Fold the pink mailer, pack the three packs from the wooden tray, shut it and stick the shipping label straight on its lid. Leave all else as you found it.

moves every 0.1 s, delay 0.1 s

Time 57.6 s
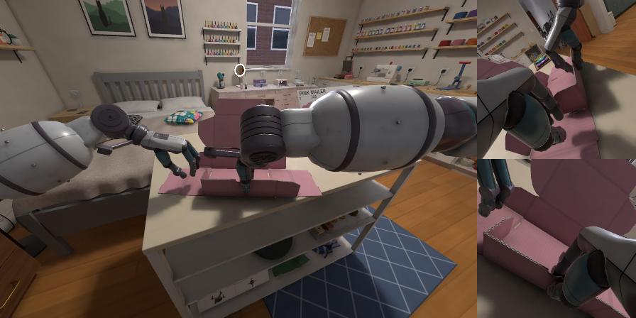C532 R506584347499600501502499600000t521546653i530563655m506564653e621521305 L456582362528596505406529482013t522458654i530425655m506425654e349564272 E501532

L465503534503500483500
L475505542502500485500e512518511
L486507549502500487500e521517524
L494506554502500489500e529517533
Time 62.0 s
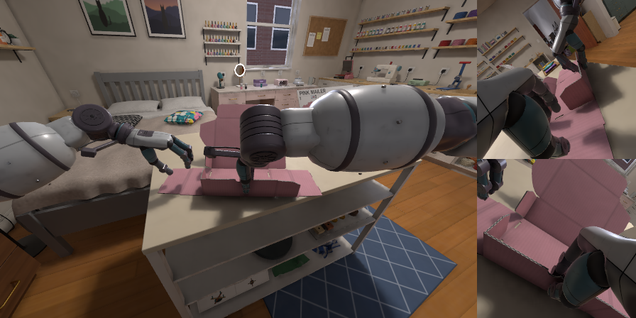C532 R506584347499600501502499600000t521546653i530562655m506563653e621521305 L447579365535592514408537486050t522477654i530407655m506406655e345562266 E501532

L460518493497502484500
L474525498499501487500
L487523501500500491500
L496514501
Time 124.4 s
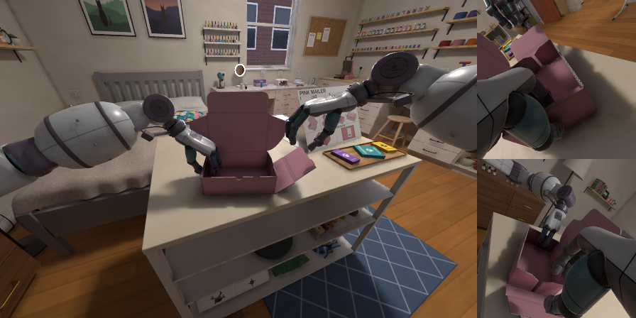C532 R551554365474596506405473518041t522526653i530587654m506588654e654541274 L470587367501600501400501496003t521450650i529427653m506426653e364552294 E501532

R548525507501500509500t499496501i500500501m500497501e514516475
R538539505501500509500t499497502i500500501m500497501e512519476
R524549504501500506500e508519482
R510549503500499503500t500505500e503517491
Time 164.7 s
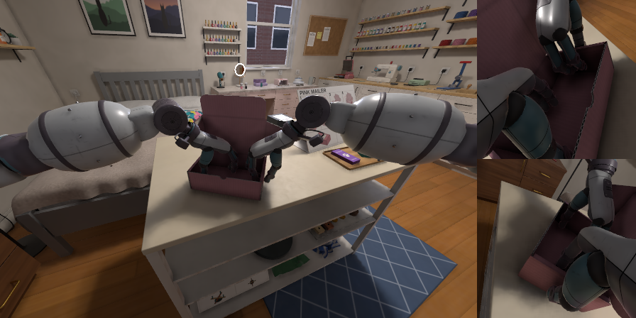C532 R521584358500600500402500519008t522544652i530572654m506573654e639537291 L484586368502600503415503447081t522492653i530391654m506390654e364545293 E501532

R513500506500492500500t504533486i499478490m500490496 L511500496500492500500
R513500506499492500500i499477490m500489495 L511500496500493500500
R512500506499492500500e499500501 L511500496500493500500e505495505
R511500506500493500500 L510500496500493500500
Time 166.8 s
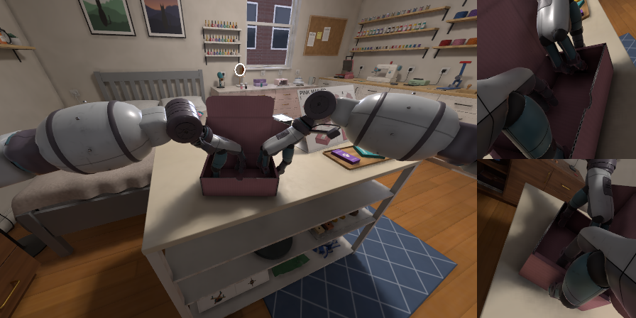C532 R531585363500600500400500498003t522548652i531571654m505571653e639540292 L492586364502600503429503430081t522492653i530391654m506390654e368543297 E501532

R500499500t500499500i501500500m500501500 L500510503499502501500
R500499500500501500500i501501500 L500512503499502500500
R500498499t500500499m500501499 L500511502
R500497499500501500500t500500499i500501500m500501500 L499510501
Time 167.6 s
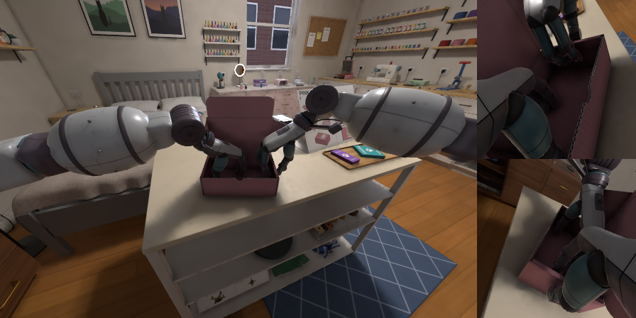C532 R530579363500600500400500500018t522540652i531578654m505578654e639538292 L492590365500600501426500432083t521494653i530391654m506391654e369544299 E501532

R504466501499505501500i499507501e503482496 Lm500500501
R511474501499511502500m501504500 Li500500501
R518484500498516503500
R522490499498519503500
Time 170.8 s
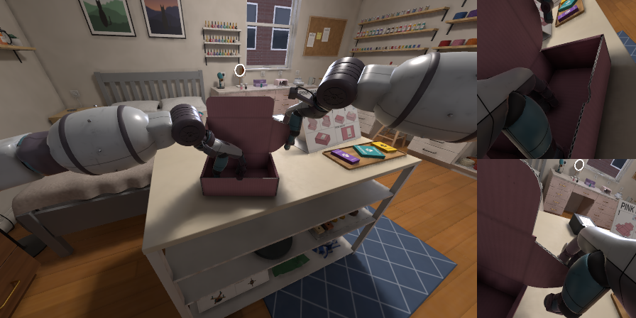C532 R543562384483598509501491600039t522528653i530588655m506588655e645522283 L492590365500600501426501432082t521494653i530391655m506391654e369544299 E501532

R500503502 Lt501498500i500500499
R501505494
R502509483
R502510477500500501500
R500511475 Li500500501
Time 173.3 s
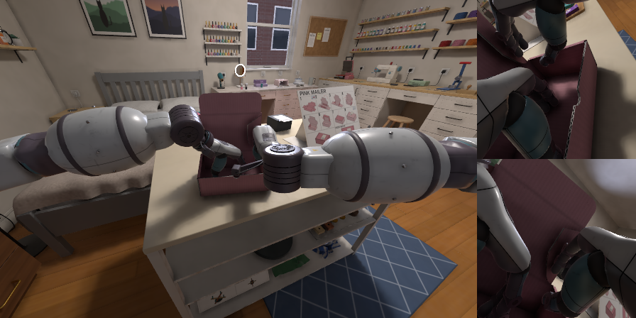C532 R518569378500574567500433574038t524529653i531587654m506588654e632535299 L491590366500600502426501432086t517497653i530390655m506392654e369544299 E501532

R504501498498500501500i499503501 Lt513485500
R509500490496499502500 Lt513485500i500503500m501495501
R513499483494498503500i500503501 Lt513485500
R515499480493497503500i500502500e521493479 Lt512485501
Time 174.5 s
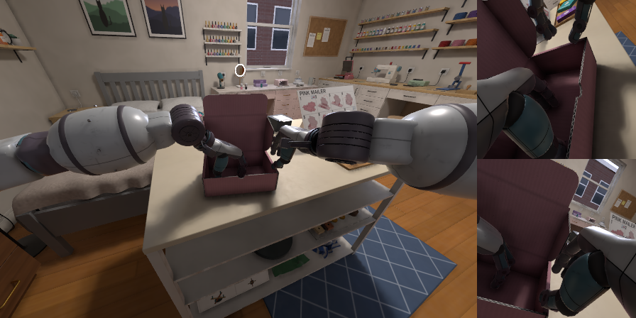C532 R533569364478592533501466594038t532530653i529589655m506588654e653530276 L493590365500600501426501433075t530483653i530393655m507384655e370544299 E501532

R516497511486499499500t493498499 Lt495503501i500499500m499506501
R505499507t502500500 Lt494504500m499506500
Rt504501501 Lt493505500m500506500
Lt492507500m500507500
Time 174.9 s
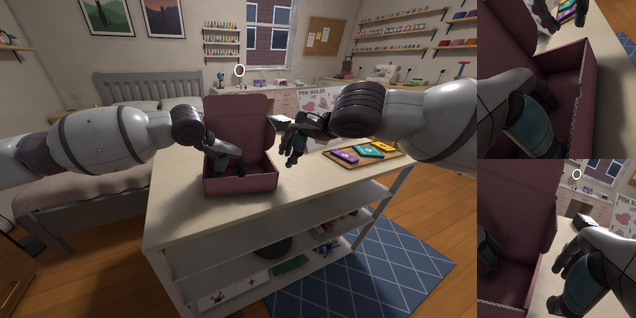C532 R540568366478596515500484599041t517527653i529589655m506588654e653527274 L493590365500600501426501432076t529485654i530391655m505387655e369544299 E501532

Rt502501500 Lt491508500m500507500
Lt490510500m500507500
Lt488511500m500507500
R498503504 Lt487512500
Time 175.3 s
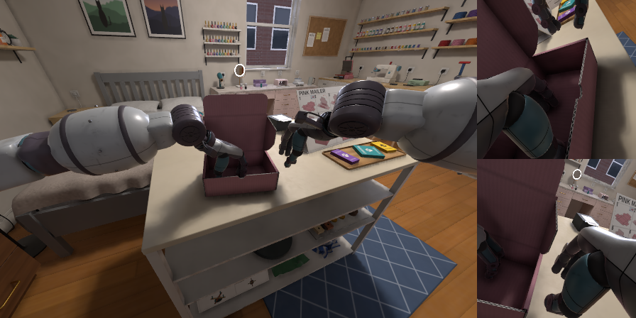C532 R540568366478596515500484599039t521528653i529589655m506588654e653527274 L493590365500600500427501432075t527486653i530391655m505390655e369544300 E501532

R497504504 Lt486513499m501505500
Lt486515498
Lt485516498m501502500
Lt485516498
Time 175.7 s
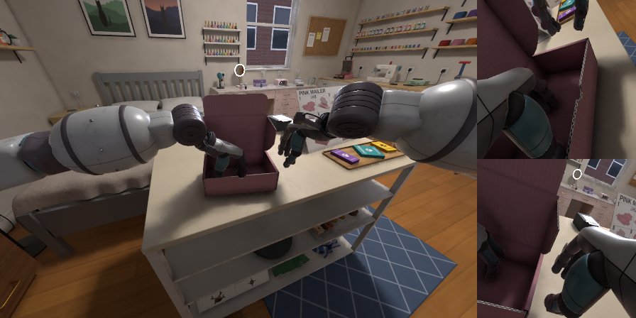C532 R540569367478596515500484599039t521528653i529589655m506588654e653527274 L493590365500600500427500431075t525487654i530391655m505393654e370544300 E501532

Lt487514498
R499500507499499503500t500497500i500502500m500503500 Lm500500501
R499496515498497510500t500493500i500506500m500506500 Lt493507498m500499501
R499493521497495516500t500490500i500509500m500510500e506506492 Lt495505498
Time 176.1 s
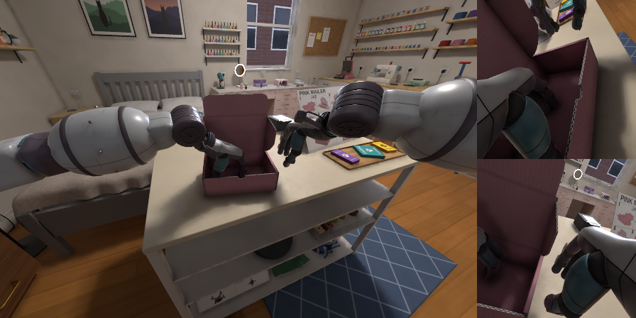C532 R539568368475596514500485599042t521527653i529589655m506589654e653527274 L493590365500600501427501432086t516499653i530391655m506393654e369544300 E501532

R499492523497494519500t500491500i500509500m500509500e506508492 Lt497502499m500499501
R499492523497495520500e505511494 Lt499500499m500498501
R499493524497495520500e503512497 Lt500498500
R499493524498495519500e501512500 Lt501497500m499498501
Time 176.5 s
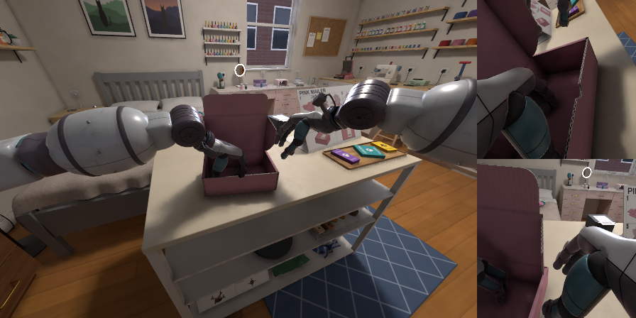C532 R538563376450586507495489599061t521517653i529599655m506599655e655530272 L493590365501600502427502432089t515501652i530390655m506393654e369544299 E501532

R498493524498495519500e499514503 Lt502496501i499502500m499497501
R498494524498495520500e498515504 Lt503495501
R498493525498495520500e495518508 Lt504494501
R499494524497495519500 Lt505493501i500503500
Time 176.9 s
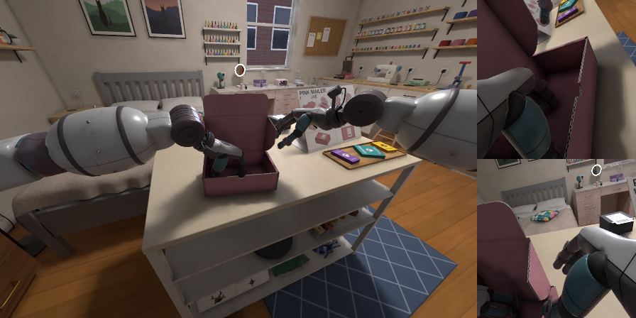C532 R536559385428570499490491599062t521517653i529599655m506599655e654535273 L492590365500600502426501433089t516499652i530389654m507392654e369544299 E501532

R498495524497495519500 Lt506492501
R498497521498496516500 Lt506491502i500504501m498498502
R499500512499498509500 Lt507490502
Lt507489502
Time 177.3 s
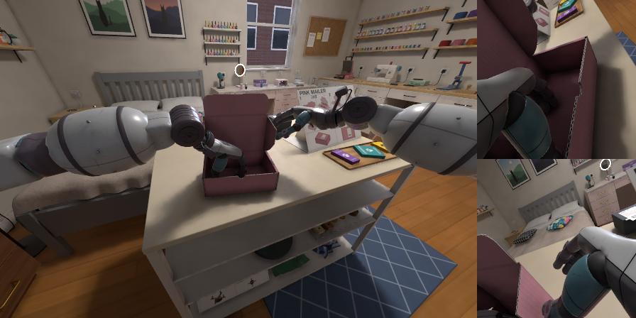C532 R535555392414551492485491599062t521517653i529599655m506599655e651546278 L492590365500600502426501433088t518499652i530390655m506391654e369544299 E501532

Lt508487501i499504500m498497502
Lt508487501
Lt509486501
Lt509486501m498498501
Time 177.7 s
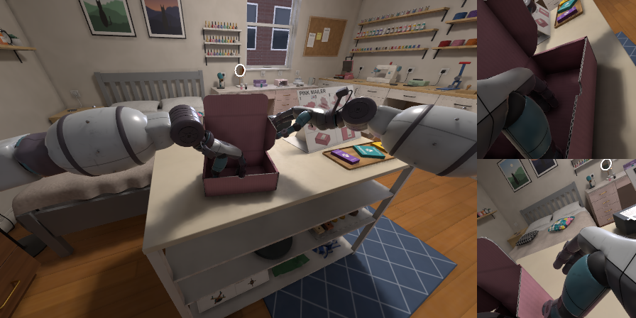C532 R535555392414550492485491599062t521517653i529599655m506599655e651547278 L492590365500600502425501433086t518498653i529393655m506390655e369544299 E501532

R501503504 Lt509485501
R502504504 Lt510484501i501500500
Lt510483501i501499500
Lm498499501
Lt510482501
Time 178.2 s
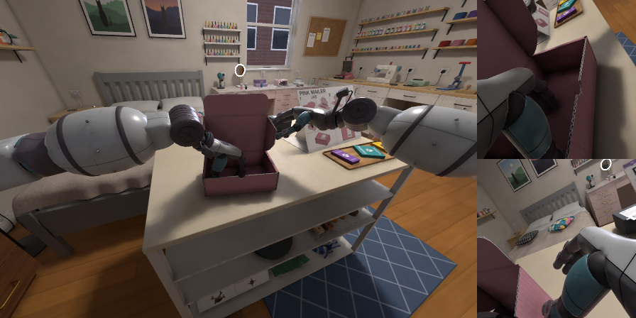C532 R535555393414550492485491599062t521517653i529599655m506599655e651547278 L492590365500600502425501434086t519497653i530393655m506390655e369544299 E501532

R499502502t500503500i500498500m500498500 Lt511482500i500499500
R493502499t500507500i500495500m500495500 Lt511481500m498500501
R486503496
R483504494500501500500i500494500m500495500 Lt509482500i500498500m498501501
R484504493t500504500i500494500m500495500e500492501 Lm499501501
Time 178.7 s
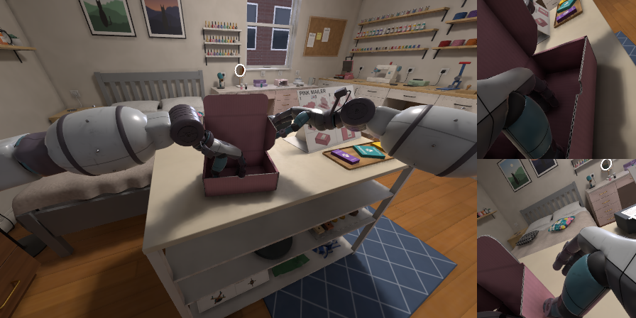C532 R532555391414550492485491599053t521522653i529596655m506595655e651547278 L492590365500600502425501434083t522494653i530392655m505389655e369544299 E501532

R485503495i500493500m500495500e499492502 Li500498499
R484503497t501503500i500493500m500495500e498494503 Lm499501501
R484503499t501504500i500493500m500495500e495496507 Lt506485500
R485504501t501504500i500493500m500495500e496496506
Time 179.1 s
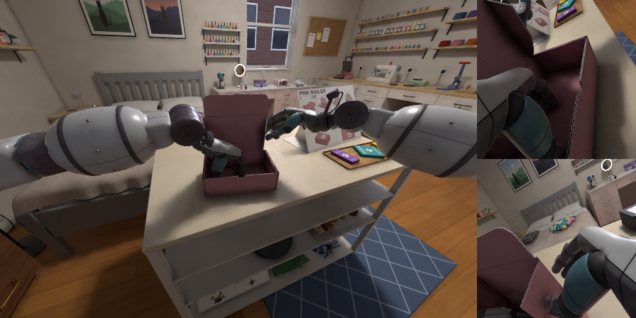C532 R526555388414550493486491599042t520526653i529588655m506590655e650544279 L492590365500600501425501433081t524491653i530391654m505390655e369544299 E501532

R487502503t501499500i500493499m500495500e495496507 Lt505487500i500501501m499502501
R488502504i501493499m500495500e494496508 Lt504487501
R489503505i501494500m500495500e495498506 Lt503488501
R491503506i500496500m500495500e495498506 Lm500502501
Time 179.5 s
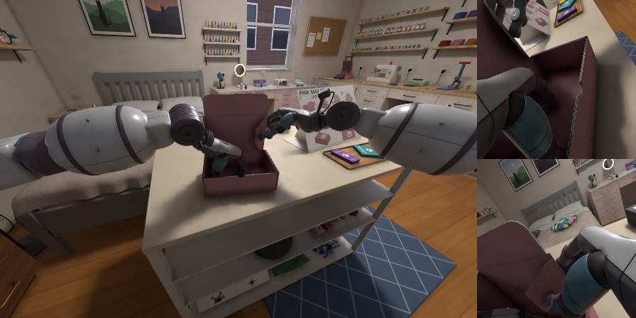C532 R520555387414550493486491599034t521527653i530579654m506583655e648542282 L492590365500600501426501433080t524490653i530391655m505390655e369544299 E501532

R493502506i500496500m500495500e496498505 Lt502490500
R494503506i500494500m500495500e496498505 Lm500502500
R495502506m500495500 Lt501491500
R495502505i500495500m500495500
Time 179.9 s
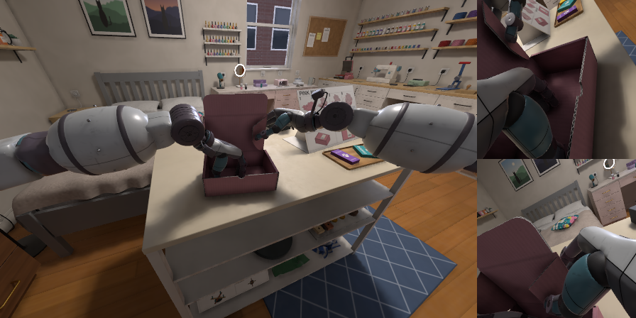C532 R517555389414550492486491599029t521526653i530574655m506577655e647542284 L492590365500600501426500433080t524490654i530391655m505390655e369544299 E501532

R496503504i500494500m500495500 Lt501491500
Ri500494500m500495500 Lt500492500m501502501
R498503503i500500499m500495500
Rm500495500 Lt499493500i500499500
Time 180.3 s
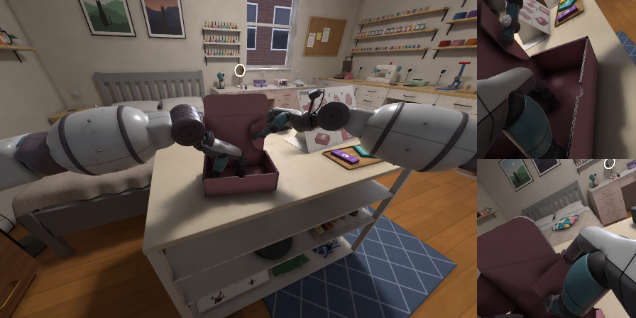C532 R515555389414550493486491599024t521525653i530568655m506571655e646542285 L492590365500600501426500433080t524491654i530391655m505390654e369544299 E501532

Rm500495500
Rt501512499i499492499m500499499 Lt499494500
Rt502520496i499486496m500497497 Lt498494500i500499499
Rt502527494i499482494m500494496
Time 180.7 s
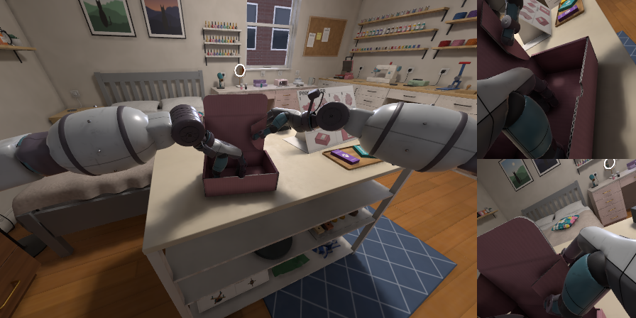C532 R515555389414550493486491599020t521526653i530568654m506567655e645542285 L492590365500600501426501432080t523491653i530391655m506391654e369544299 E501532

Rm500495497 Lt498495500
Rt501518495i499485494m500495498 Lt497495500
Rt501516496i499485495m500496499 Li500500501
Rt501511498i500488496m500497500 Lt497495501
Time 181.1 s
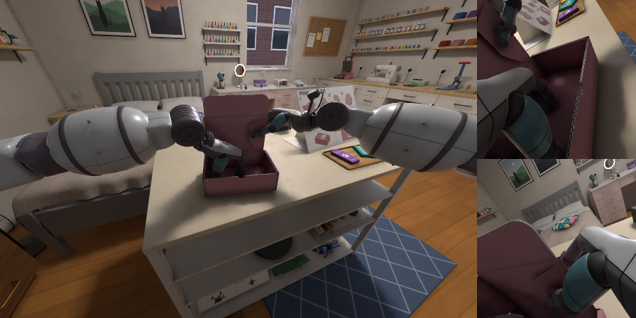C532 R515555389414550493486491599005t521537652i529561653m506563652e645542285 L492590365500600501427501432081t523491653i530390654m506391654e369544299 E501532

Rt502514496i502487495m500497499 Lt496496501
Rt502517495i502487494 Li500501500
Rt502520494i500486494m500496498
L498518501t496497500
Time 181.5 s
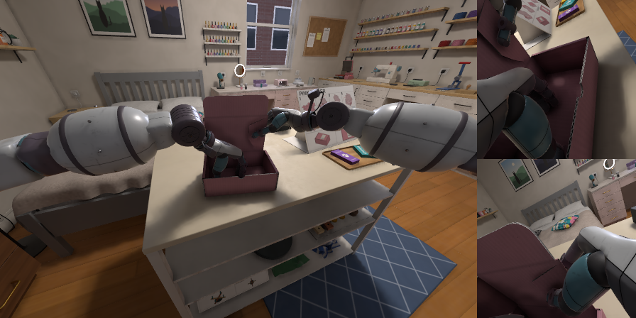C532 R515555389414550493486491599005t521536652i529560654m506562653e645542285 L492590365500600501427500432081t523492654i530391655m505391654e369544299 E501532

Rt501523493i499485493m501494498 L499511501
Rt502522494i502484493 L500501501
R500504502 L502485501t496498500
L504468499m501500500
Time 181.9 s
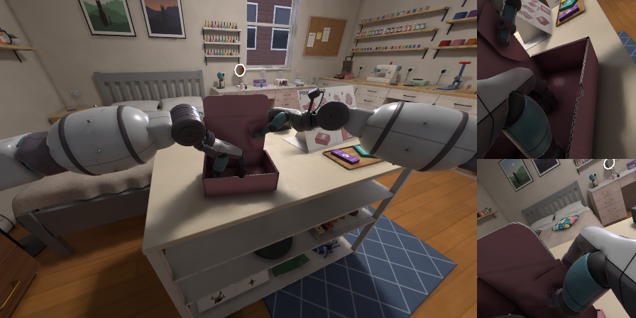C532 R515555389414550493486491599004t521536653i528559654m506561653e646541285 L492590365500600501427501432079t520490654i530391655m506392655e369544299 E501532

Rt499523493i495487494 L505456493500500499500t501503500e500479501
L504453486499499498500t502504500m500499500e499477499
L499455476498496496500e491483492
L493461467497494493500t502502500m499499500e482487483
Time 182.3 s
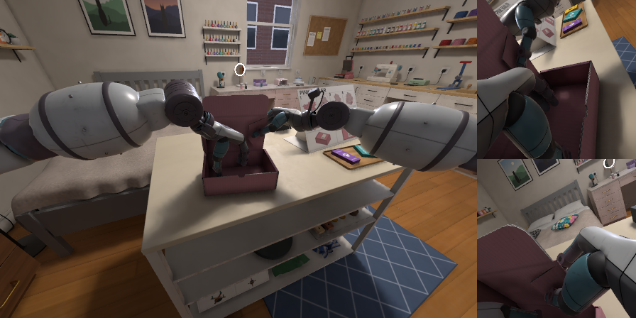C532 R515555389414550493486491599004t523535653i535558653m507561653e645541285 L494573362502600501427502432080t520491654i530391655m507392655e369536299 E501532

L479474463494493490500e468496469
L465486464492492488500e460505457
L458494470491490488500e458509451
L459495476491489488500e462508450
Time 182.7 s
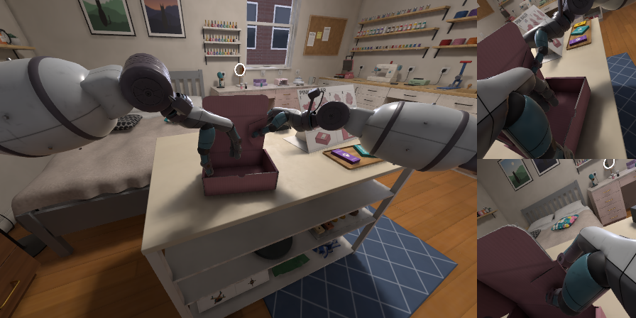C532 R515555389414550493486491599004t523535653i535558654m506561653e645541284 L487561347515599495435507424082t521493654i530391655m506391655e357534287 E501532

Rt500524493i494487494m500494497 L463495485492487488500e467507452
L465495493493486488500e473506455
L467497499494486488500e477506458
L469496504495486488500e481503461
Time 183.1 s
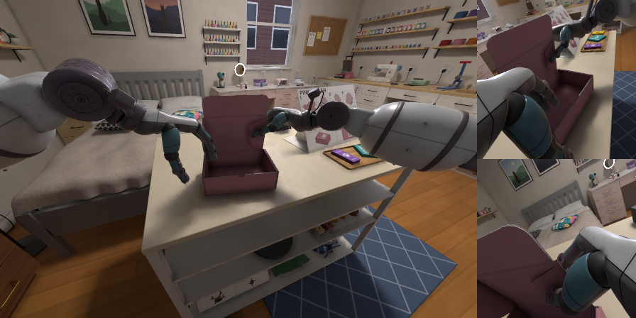C532 R515555389414550493486491599004t523536653i534558654m506561653e646541285 L472558340534594490452508413082t521493654i530391655m506391655e343537266 E501532

Rt500518495i494489495m500495497 L474499513495486488500
Rt500519495m500494497 L479499523496486487500
Rt500516496i496490496 L482501528497486487500
Rt501519495i500489495 L483500529498486488500
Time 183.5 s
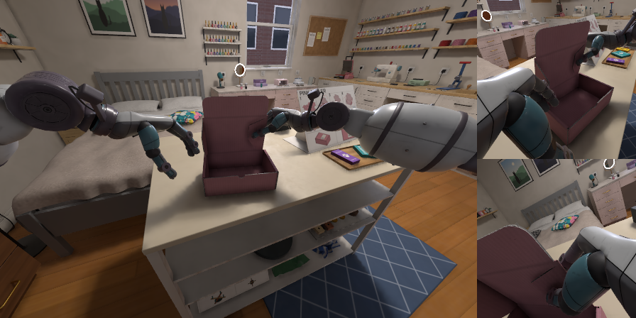C532 R515555389414550493486491599004t521536653i529559654m505562653e646541285 L461557345552585493472509404082t521493654i530391655m506391655e337539254 E501532

Rt501521494i501487495m501493496 L489500518499491492500
Rt501524493i499486494m501492496 L496501507
L500501501
hold
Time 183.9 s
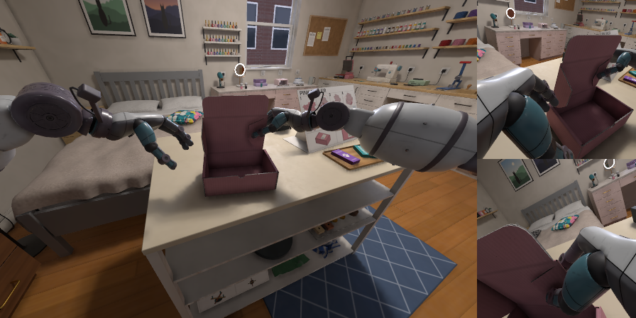C532 R515555389414550493486491599004t522536653i530559654m505561653e646541285 L457556353563578499486510401082t521493654i530391655m506391655e336541250 E501532

Ri502487495 L501500502500499500500i500501500m500501500
L503500511501497495500t500497500i500504500m500505500
L505500523502494490500t500494500i500505500
L505501530502492488500t500491500i500505500m500505500
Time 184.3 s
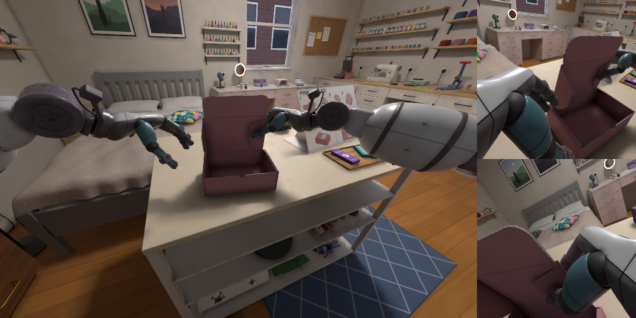C532 R515555389414550493486491599004t521535653i528559653m505561653e645542285 L457556355564577501488511401080t521493654i530392655m506392655e336541251 E501532

L505501531502492487500t500497500i500505500m500505500e504506510
L506500531502492486500t500498499i500505500m500505499
Rt500523493m502492495 L506500531503492486500t500498499
L506501531503492487500t500497500
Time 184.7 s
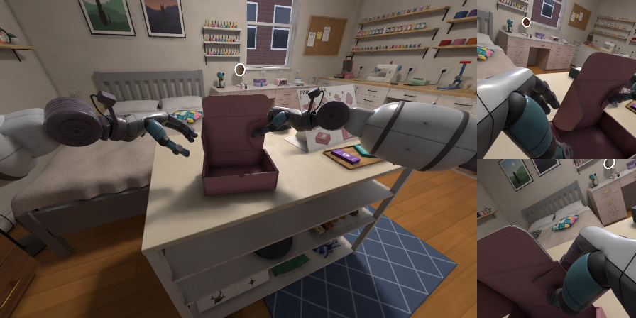C532 R515555389414550493486491599004t521535653i528558653m505561653e646541285 L460555367577563510501515401068t522487654i530399655m506399655e338544255 E501532

L505501529502492487500t500497500i500503500m500502500
L504500519502494491500t500499500i500501500m500501500
hold
L500500502i500499500m500499500
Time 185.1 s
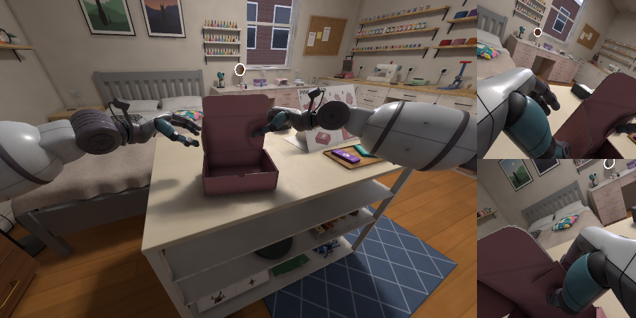C532 R515555389414550493486491599004t521535653i528558653m507561653e646541284 L462555378584550519513516402062t522484653i530402655m506401654e341549260 E501532

hold
hold
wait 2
L500500501
hold
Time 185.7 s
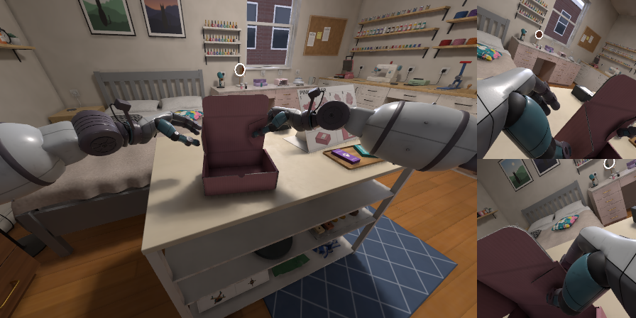C532 R515555389414550493486491599004t521535653i528558653m507561653e646541285 L462554379585549521515517403063t522484653i530401655m506400654e341550260 E501532

Rt499523493i501488495
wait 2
L504501500t500497500i500503500m500503500
L508501499501500500500t500495500i500505500m500505500
L512501498i500505500
L515502497t500496500i500505500m500505500e504503507
